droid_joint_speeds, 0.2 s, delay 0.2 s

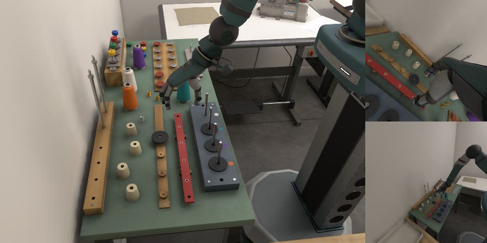R joints -1 36 121 -13 1, 572 20 984, -2 1 -100, 100 -1 -2, 70, tips 15 5 125, 21 89 126, 4 90 125. Torso joints 772. Base. Camera 669 683 1513, -11 -74 -67, -99 14 0

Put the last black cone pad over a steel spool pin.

[0.00, 0.62, -0.52, -0.13, -0.01, 0.28, 0.000, 0.000, 0.000, 0.000, 0.000, 0.000, 0.000, 0.000, 0.000, 0.000, 0.000, 0.000, 0.00]
